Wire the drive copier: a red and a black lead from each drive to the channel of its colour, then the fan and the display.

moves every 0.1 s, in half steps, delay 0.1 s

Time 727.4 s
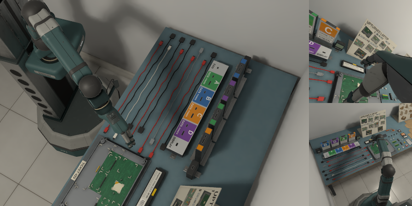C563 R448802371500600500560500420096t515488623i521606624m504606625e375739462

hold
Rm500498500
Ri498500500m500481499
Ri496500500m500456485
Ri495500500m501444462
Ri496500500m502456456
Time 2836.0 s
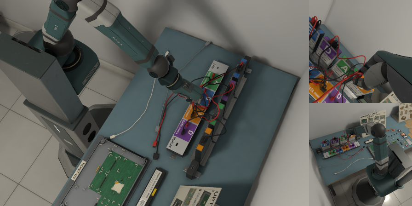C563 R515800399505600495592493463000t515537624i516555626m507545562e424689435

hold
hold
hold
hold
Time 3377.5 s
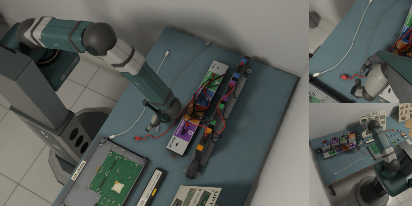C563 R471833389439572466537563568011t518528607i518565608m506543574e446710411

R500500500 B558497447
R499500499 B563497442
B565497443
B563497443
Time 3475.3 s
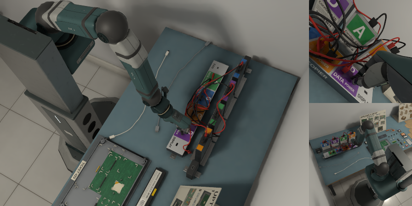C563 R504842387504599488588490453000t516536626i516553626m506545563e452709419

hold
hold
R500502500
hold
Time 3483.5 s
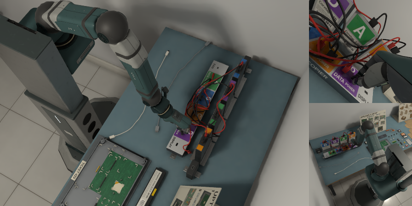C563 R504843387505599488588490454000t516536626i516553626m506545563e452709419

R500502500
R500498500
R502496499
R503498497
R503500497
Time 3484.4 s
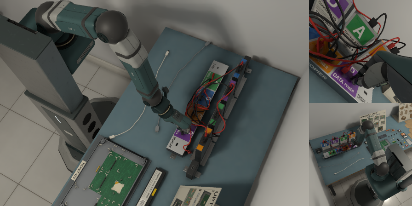C563 R504842387504599488588491454000t516536626i516553626m506545563e452709419

R502502499
R503504497
R503506497
R502508499
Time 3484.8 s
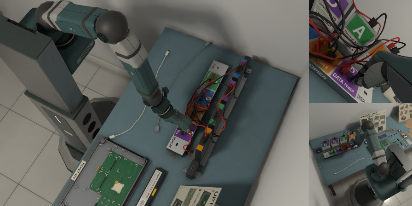C563 R505843387504599488588491454000t516536626i516553626m506545563e452709419

hold
hold
R503506497
hold
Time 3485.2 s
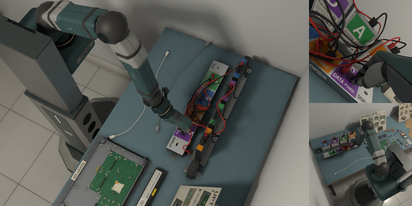C563 R505843387504599488588490454000t516536626i516553626m506545563e452709419

R502506499
R500506500
hold
hold
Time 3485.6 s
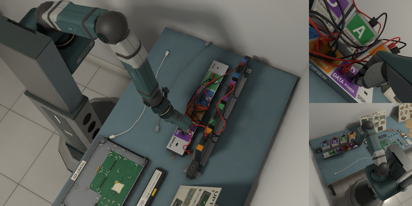C563 R505843387504599488588490454000t516536626i516553626m506545563e452709419

R502506499
hold
hold
R502502499
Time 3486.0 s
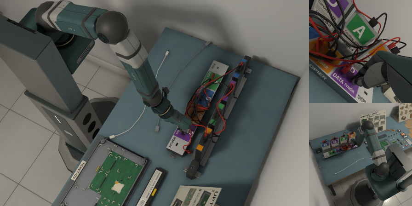C563 R505843387504599488588490453000t516536626i516553626m506545563e452709419

R500498500
R497498500
R497498500
R497500500
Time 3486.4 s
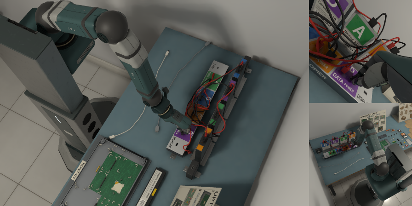C563 R504842387504599488588490453000t516536626i516553626m506545563e452709419

R498502501
hold
hold
hold
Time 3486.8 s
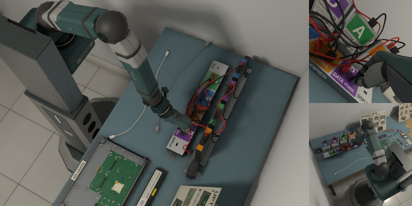C563 R504842387504599488588490453000t516536626i516553626m506545563e452709419

R500502500
R500504500
R500506500
R500508500
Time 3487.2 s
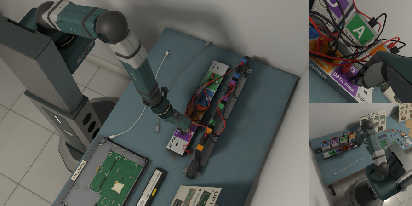C563 R504843387504599488588490453000t516536626i516553626m506545563e452709419

hold
hold
hold
R502506499
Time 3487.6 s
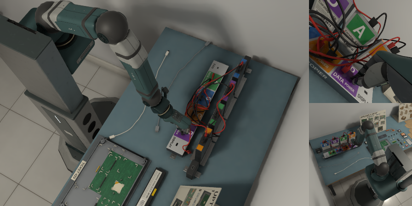C563 R504843387505599488588490453000t516536626i516553626m506545563e452709418

R499506498
R496506501
R498506501
R500506500
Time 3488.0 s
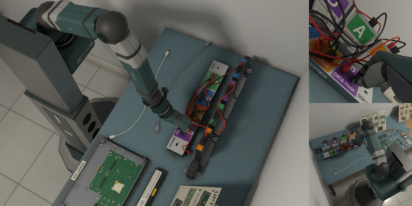C563 R504843387505599488588490453000t516536626i516553626m506545563e452709418

hold
hold
R500502500
R500498500
R501498502
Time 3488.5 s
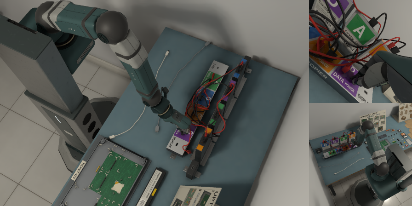C563 R504843387504599488588490453000t516536626i516553626m506545563e452709419

R503498503
R503500503
R501502502
hold
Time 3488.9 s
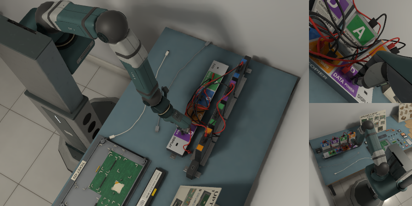C563 R504842387504599488588490454000t516536626i516553626m506545563e452709419

hold
R501504502
hold
R500506500
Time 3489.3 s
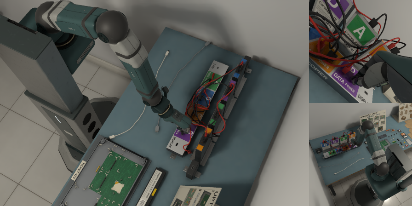C563 R504843387505599488588490454000t516536626i516553626m506545563e452709419

R500508500
hold
hold
R503506500497494503500t502523491i504479491
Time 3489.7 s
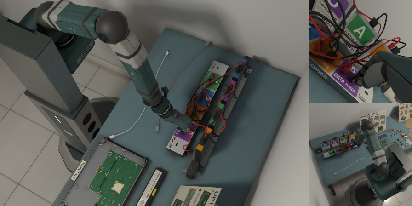C563 R504843387505599488588490454000t516536626i516553626m506545563e452709419

R504506502494492505500t502525490i504477490
R503506503495492504500
R501506504497494503500
R500506503500500500500
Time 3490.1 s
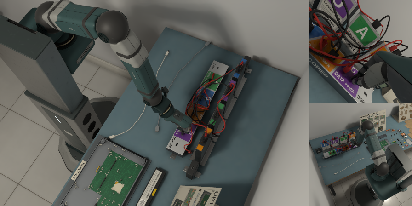C563 R505843387503599485591491459000t516537625i517554626m506545563e453709419

R497506500506508498500
R497506497509512495500
R500508497507510497500
hold
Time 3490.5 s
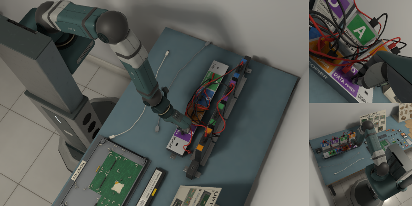C563 R504843387505599489587490452000t516537625i517554626m506545563e452709419

R501506502498496501500
R503506503497494503500
R501506502497496503500
R500506503498498501500
